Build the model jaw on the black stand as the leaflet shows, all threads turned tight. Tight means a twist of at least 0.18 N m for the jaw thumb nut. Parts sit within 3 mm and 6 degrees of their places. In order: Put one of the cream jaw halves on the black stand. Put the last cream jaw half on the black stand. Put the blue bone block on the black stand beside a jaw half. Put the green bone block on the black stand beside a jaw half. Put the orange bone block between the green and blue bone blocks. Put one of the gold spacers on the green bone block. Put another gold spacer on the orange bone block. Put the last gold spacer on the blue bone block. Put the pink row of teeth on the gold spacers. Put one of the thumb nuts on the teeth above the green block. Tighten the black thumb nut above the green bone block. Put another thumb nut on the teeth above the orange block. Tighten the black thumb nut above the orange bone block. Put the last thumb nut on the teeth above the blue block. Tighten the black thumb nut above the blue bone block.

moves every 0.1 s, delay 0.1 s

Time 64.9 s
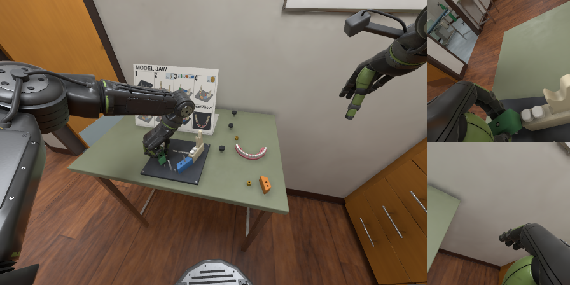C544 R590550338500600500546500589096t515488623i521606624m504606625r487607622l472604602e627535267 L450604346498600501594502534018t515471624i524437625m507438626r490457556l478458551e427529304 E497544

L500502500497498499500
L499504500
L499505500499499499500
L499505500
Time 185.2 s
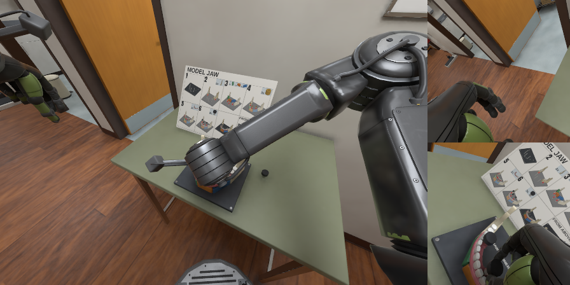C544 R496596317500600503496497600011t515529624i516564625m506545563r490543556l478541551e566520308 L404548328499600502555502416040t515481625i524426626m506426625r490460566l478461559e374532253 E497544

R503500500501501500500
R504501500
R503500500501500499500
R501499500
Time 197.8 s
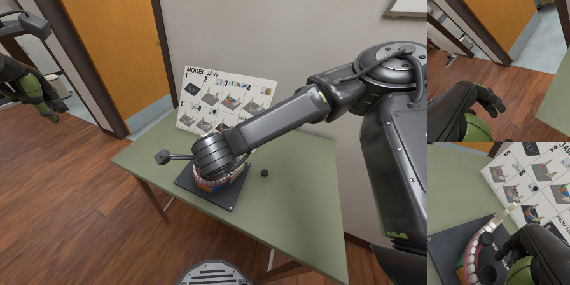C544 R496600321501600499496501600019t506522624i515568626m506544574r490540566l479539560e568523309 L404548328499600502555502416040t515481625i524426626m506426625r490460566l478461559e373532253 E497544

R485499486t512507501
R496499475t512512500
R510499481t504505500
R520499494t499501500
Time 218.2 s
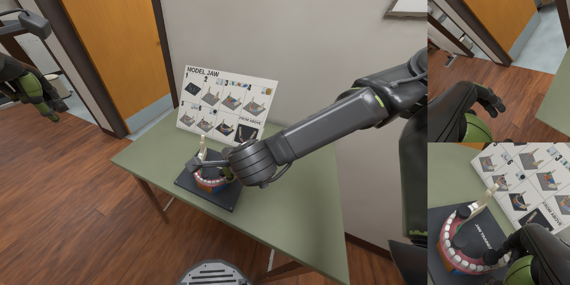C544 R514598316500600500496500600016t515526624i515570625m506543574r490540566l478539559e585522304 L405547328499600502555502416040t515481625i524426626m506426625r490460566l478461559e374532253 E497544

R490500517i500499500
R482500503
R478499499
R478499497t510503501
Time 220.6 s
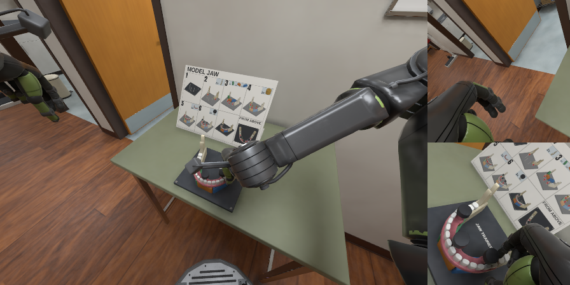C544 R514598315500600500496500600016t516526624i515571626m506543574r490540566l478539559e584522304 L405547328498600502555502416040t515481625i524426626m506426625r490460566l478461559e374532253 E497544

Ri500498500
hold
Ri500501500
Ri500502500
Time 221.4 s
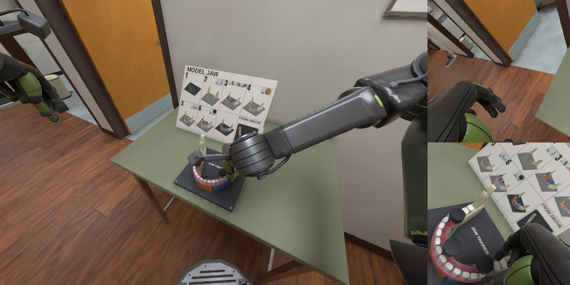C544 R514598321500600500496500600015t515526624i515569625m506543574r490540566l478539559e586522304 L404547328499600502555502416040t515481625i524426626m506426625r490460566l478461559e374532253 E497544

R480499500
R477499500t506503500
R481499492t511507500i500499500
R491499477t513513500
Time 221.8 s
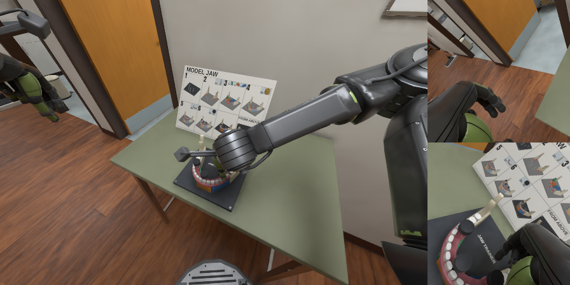C544 R506598322501600500495501600025t510516625i515569625m506543574r490540566l478539559e579523307 L404547328498600502555503416040t515481625i524426626m506426625r490460566l478461559e373532254 E497544

R505500476
R516499489t500501500
R523498498t497498500
R527499497
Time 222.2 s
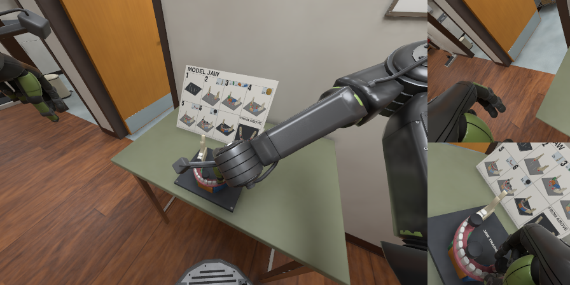C544 R508598316500600500495500600015t518527624i516572626m506543574r490540566l478539559e579522306 L405548328499600502555502416040t515481625i524426626m506426625r490460566l478461559e374532253 E497544

R521500505i499493499e519498492
R509500521i499492499
R495499523i500497499
R485500509i500499500
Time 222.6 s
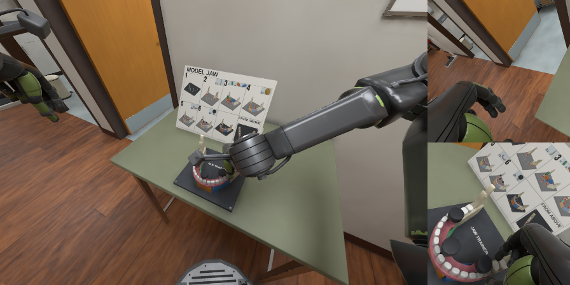C544 R514599322500600500496500600015t515525624i515568625m506543574r490540566l478539559e586522304 L404547328498600502555503416040t515481625i524426626m506426625r490460566l478461559e373532253 E497544

R479499500i500501500
R477499500
R482499492t511507500
R491499477t512513500
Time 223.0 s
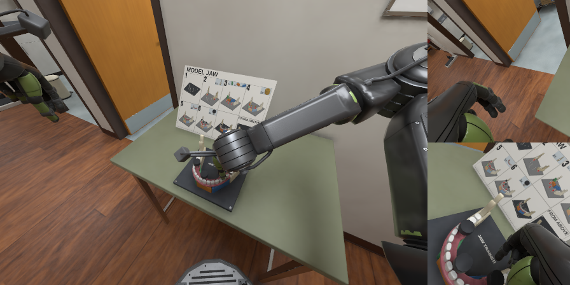C544 R506599322501600500495501600025t510516625i515569625m506543574r490540566l478539559e579523307 L404547328498600502555503416040t515481625i524426626m506426625r490460566l478461559e373532254 E497544

R505500476t505508499
R516499489t500501500
R523499498t498498500
R526500497
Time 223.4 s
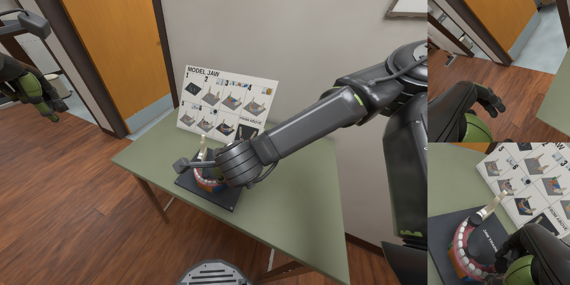C544 R509598316500600500495500600016t517527624i516573626m506543574r490540566l478539559e579522306 L405548328499600502555502416040t515481625i524426626m506426625r490460566l478461559e374532253 E497544

R520500505i499493499
R509499521i500491499
R495499523t499500500i500496500
R485500509i500499500
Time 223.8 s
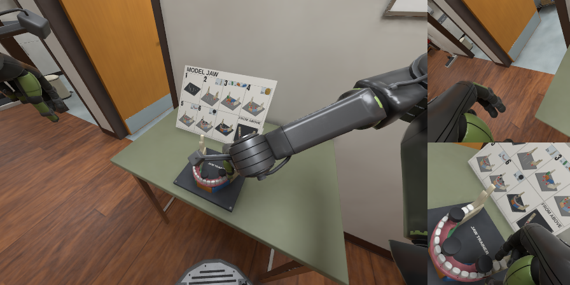C544 R514599321500600500496500600015t516525624i515568625m506543574r490540566l478539559e586523304 L404547328498600502555503416040t515481625i524426626m506426625r490460566l478461559e373532253 E497544

R479500500i500501500e477497508
R477499500t506503500e475496507
R482499492t512506500
R491499478t513512500
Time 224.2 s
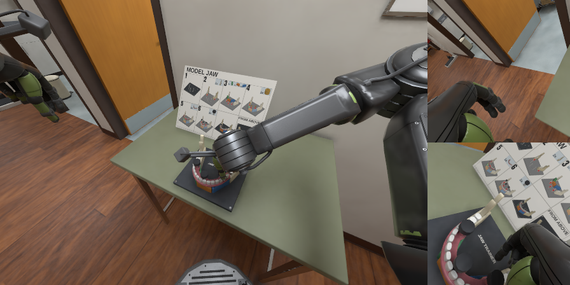C544 R507599322501600499495501600025t506516624i515568625m506543574r490540566l478539559e579523307 L404547328498600502555503416040t515481625i524426626m506426625r490460566l478461559e373532254 E497544

R505499477t505507499
R517499489t500501500
R523499497t497499500
R526500497
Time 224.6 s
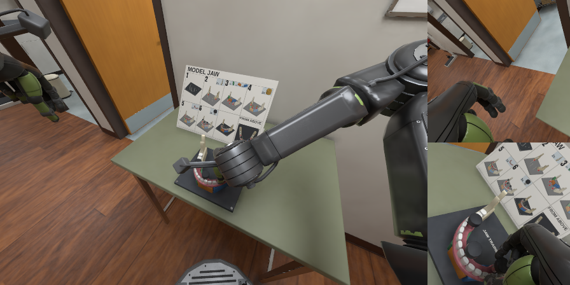C544 R509599316500600500495500600016t518527624i516573626m506543574r490540566l478539559e579522306 L405548328499600502555502416040t515481625i524426626m506426625r490460566l478461559e374532253 E497544

R520500505i499492499
R508499521i500491499
R495499523i500497499
R485500509i501500500
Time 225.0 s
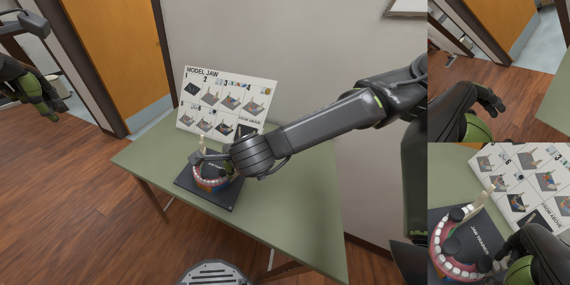C544 R514599320500600500496500600015t515526624i515568625m506543574r490540566l478539559e586523304 L404547328498600502555503416040t515481625i524426626m506426625r490460566l478461559e373532253 E497544

R480500500i500501500
R477499500t506502500
R481499492t512506500e478496505
R491500478t513512500e483494502
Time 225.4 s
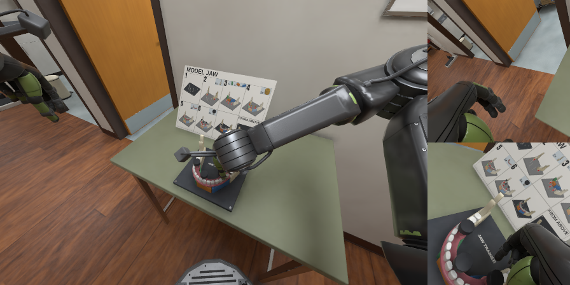C544 R507599322501600499495501600025t506516624i515568625m506543574r490540566l478539559e579523307 L404547328498600502555503416040t515481625i524426626m506426625r490460566l478461559e373532254 E497544

R505500476
R516499489t500501500
R523498498t498499500
R527499497t497498500
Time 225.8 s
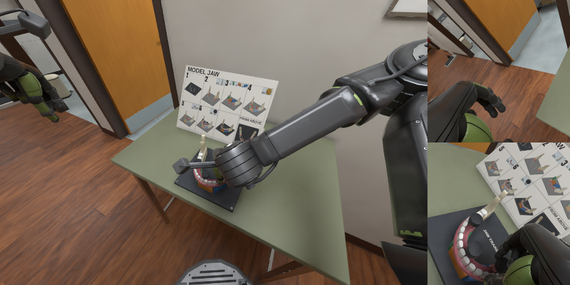C544 R509599316500600500495500600016t518527624i516572626m506543574r490540566l478539559e579522306 L405548328499600502555502416040t515481625i524426626m506426625r490460566l478461559e374532253 E497544

R520500500i499493499
R507500509i500491499
R495499511i500497499
R486499505i500499500
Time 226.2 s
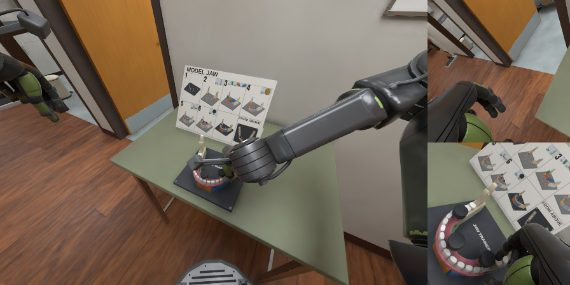C544 R513599318500600500496500600015t515525624i515568625m506543574r490540566l478539559e585523304 L404547328498600502555503416040t515481625i524426626m506426625r490460566l478461559e373532253 E497544

R487500500i500501500
R494499499
hold
R502499499
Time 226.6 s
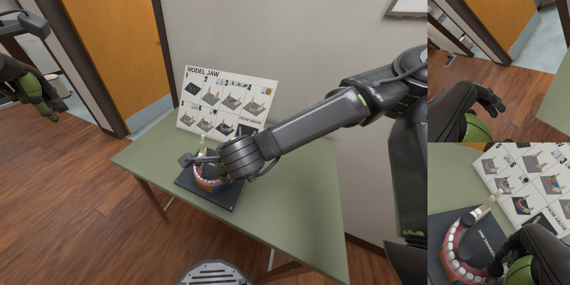C544 R510599319501600500496500600015t515525624i515568625m506543574r490540566l478539559e582523305 L404548328499600502555502416040t515481625i524426626m506426625r490460566l478461559e374532253 E497544

Rt500501500
Rt500504499i500496499
R502499499t501516496i502485496m500500498r500500498l501500499
R502499499t500504500i500496500m500501500r500500501l501500501
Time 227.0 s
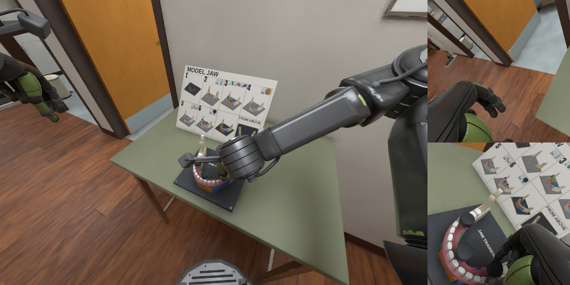C544 R510599319500600500496500600013t515527624i515566625m506543574r490540566l478539559e581523306 L404547328499600502555502416040t515481625i524426626m506426625r490460566l478461559e374532253 E497544

Rt500501500i500501500r500500501
Rt501518495i502484495m500500499r500500499l500500499
Rt504534485i506468485m500500497r500500497l500500497
Rt505542478i508460478
Rm500500497r500500497l501501497
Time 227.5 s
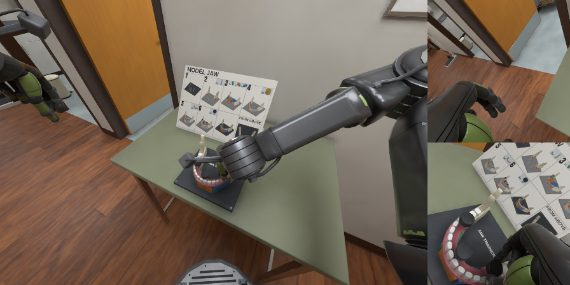C544 R510599319500600500496500600009t516530624i515564624m506543572r490540564l479539557e582523306 L404547328499600502555502416040t515481625i524426626m506426625r490460566l478461559e374532253 E497544

Rt505542478i508461478m500500497r500500497
Rm500500497l501501498
Ri508460477m500500497r500500497l500500498
Rm500500497l500500498
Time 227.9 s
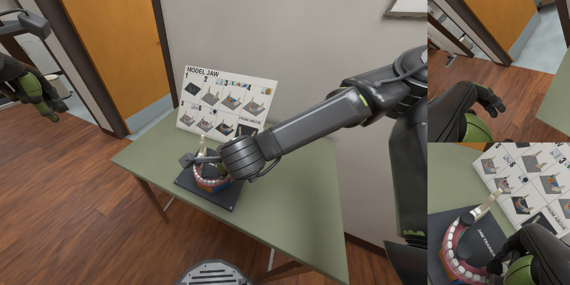C544 R510599319500600500496500600008t516531624i516564624m506544569r490540561l479540555e582523306 L404547328499600502555502416040t515481625i524426626m506426625r490460566l478461559e374532253 E497544

hold
R501499500500510500500m500500497r500501497l500501498
R501500500500526500500
R501500500500536500500e464495508
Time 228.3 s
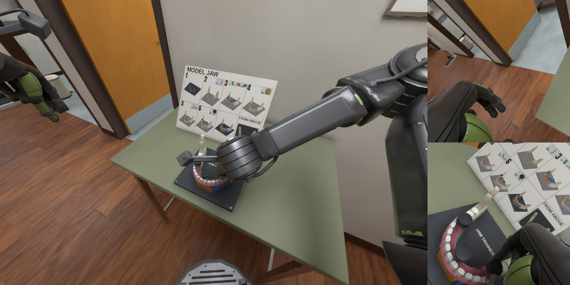C544 R510599319500600500506500600008t516531624i516564624m506544565r490541558l479540552e580523306 L404547328499600502555502416040t515481625i524426626m506426625r490460566l478461559e374532253 E497544

R501500500500538500500m500501498r499501499l500501499
R502500500500539500500
R502500500500540500500
R502500500500539500500r500502499
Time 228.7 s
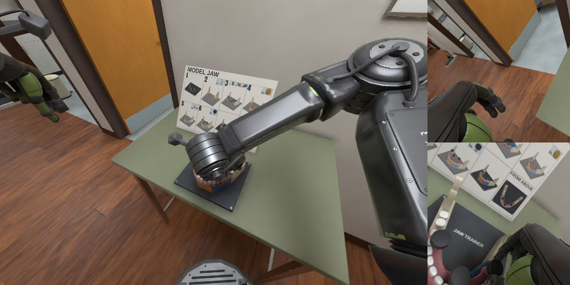C544 R510599319500600500559500581009t514531624i516564624m506545563r490542557l478542551e566522309 L404548328499600502555502416040t515481625i524426626m506426625r490460566l478461559e374532254 E497544

R502500500500539500500e477505503
R503500500500539500500e477494498
R503500499500539500500
R503500499500539500500t511542477i507461478
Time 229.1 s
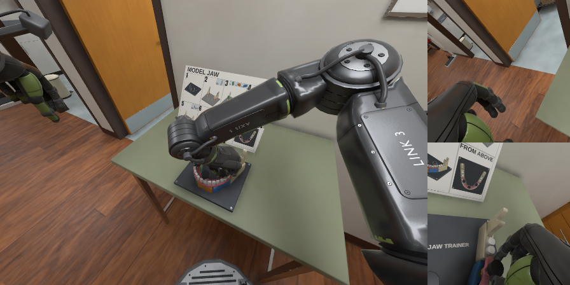C544 R510599319500600500591500542008t511531623i517563624m506545562r490543556l478542551e556523310 L405548328499600502555502416040t515481625i524426626m506426625r490460566l478461559e374532253 E497544

R503500499499539500500e491507502
R503500499499539499500
R503500498500539499500t514542477
R503500498500540500500
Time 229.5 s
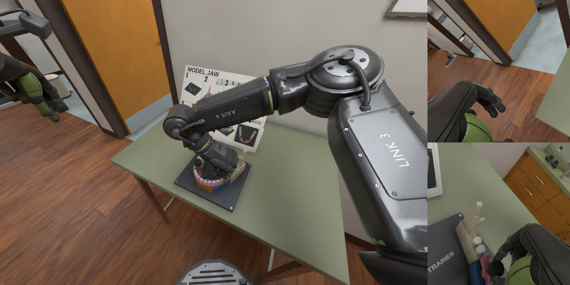C544 R510599319500600500598500480008t509531623i517563624m506545562r490543556l478542551e553525310 L405548328499600502555502416040t515481625i524426626m506426625r490460566l478461559e374532253 E497544

R503500498499540500500
R502500498499533500500
R502500498500522500500t518542477
R501499498500516501500
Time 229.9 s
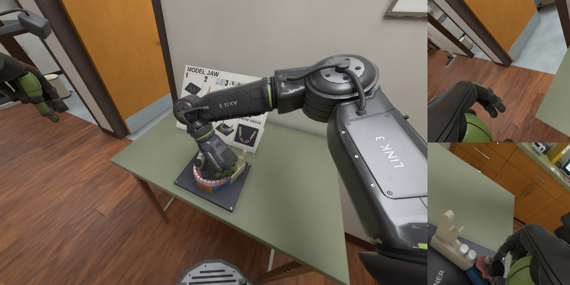C544 R510599319501600500576499435007t506531623i517562624m506545562r490543556l478542551e555528311 L405547328499600502555502416040t515481625i524426626m506426625r490460566l478461559e374532253 E497544

R501499499500498500500
Rt521542476i507462479
hold
hold
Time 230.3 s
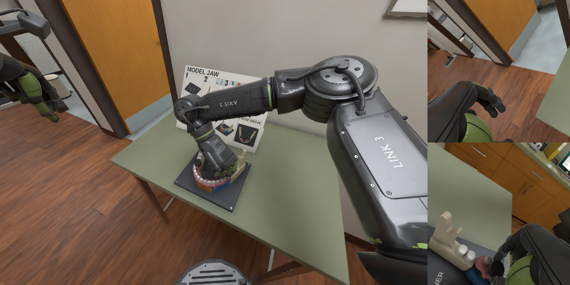C544 R510599319501600500576499435008t508531623i517563624m506545562r490543556l478542551e555528312 L405547328499600502555502416040t515481625i524426626m506426625r490460566l478461559e374532253 E497544

hold
R501499499500511500500t521543475i508462479
R501499499500521500500
R502499499500524500500
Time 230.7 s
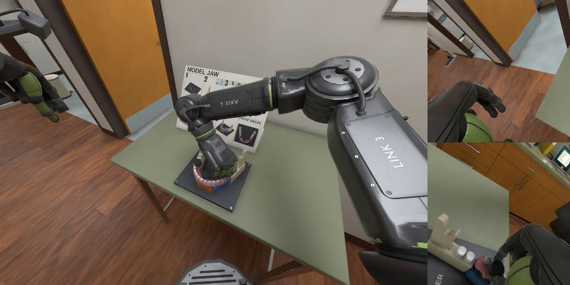C544 R510599319501600500569499428008t509531623i516563624m506545562r490543556l478542551e555529312 L405547328499600502555502416040t515481625i524426626m506426625r490460566l478461559e374532253 E497544

R502499499500523500500t516534485i505470487
R501499499500515500500t506512497i501489497
R501499499500506501500t500499500i500501500
Rt501497500i500503500
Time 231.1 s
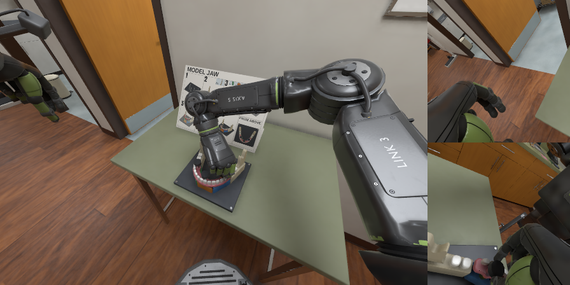C544 R510599319501600499549499413009t507530623i516564625m506545562r490543556l478542551e559530312 L405547328499600502555502416040t515481625i524426626m506426625r490460566l478461559e374532253 E497544

Rt502495500i500505500
Rt505492500i499507500m500499505r500498504l501498502
Rt506494501i499508501m500499506r500499503l500498505
Rt505497501i499503501m500501507r500498507l500499504
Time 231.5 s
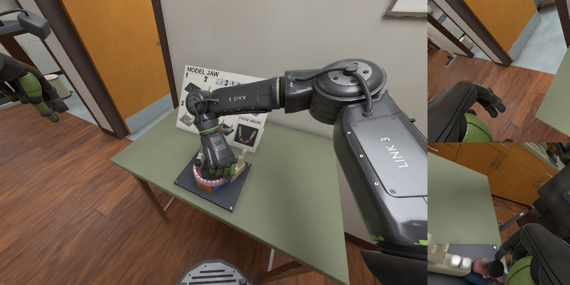C544 R510599319500600499548499412018t510524623i516570625m506544565r490542558l479541552e559530312 L404548328499600502555502416040t515481625i524426626m506426625r490460566l478461559e374532253 E497544

Rt503500501i499499501m500500506r500500504l500499503
Rt502501500i500497500m500500506r500500504l500500502
Rt501501500m500499504r500500502
Rr500500502l500500502
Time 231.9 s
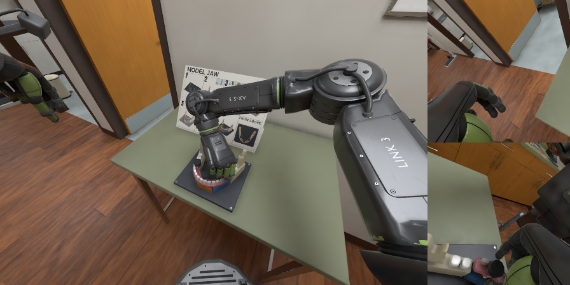C544 R510599319500600499548499412020t515522624i515571626m506544573r490541563l478540556e559530312 L404547328499600502555502416040t515481625i524426626m506426625r490460566l478461559e374532253 E497544

Rr500500502
R501498499t500494500i499506500r500500502l501500502
R501491499t500485500i499516500r500499501
R503483500501499500500r500499501
R514474502501493500500i500510500
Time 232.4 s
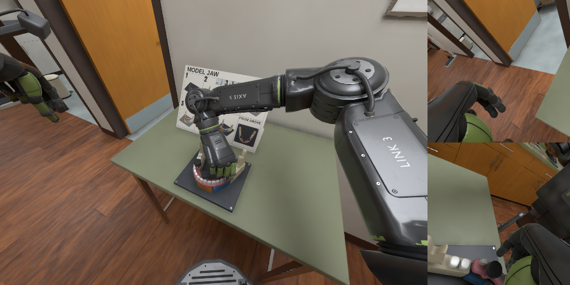C544 R510597319500600499548499412033t515514624i515580626m506543574r490541566l479540559e559529312 L405547328499600502555502416040t515481625i524426626m506426625r490460566l478461559e374532253 E497544

R527468505500485500500l500499501
R539464508500478500500e520474488
R547462510500473500500e521461479
R550461510500471499500e519452471
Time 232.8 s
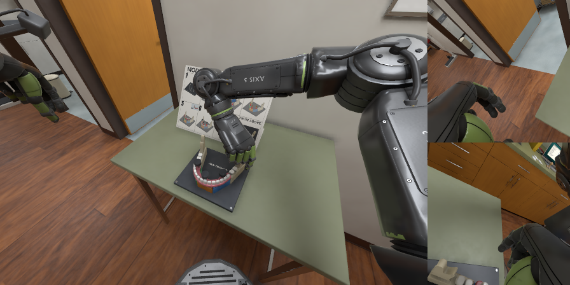C544 R522583322500600500569500427042t515508624i515586626m506543574r490540566l479539560e566521308 L405548328499600502555502416040t515481625i524426626m506426625r490460566l478461559e374532253 E497544

R549461509500471499500e519454466
R549460510500471499500e524463465
R549462510500472499500e528473467
R545466510500475499500e530483472
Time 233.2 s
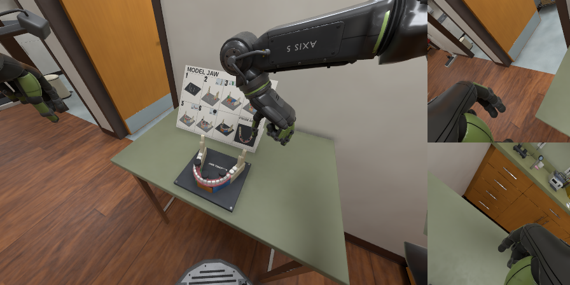C544 R543566327500600500593500463042t515508624i515586626m506543574r490540566l479539560e576502295 L404547328499600502555502416040t515481625i524426626m506426625r490460566l478461559e374532253 E497544

R538471508500479499500e525488475
R527480506500484499500e515490479
R517486503500490499500e509493485
R508492501500495500500e505497494
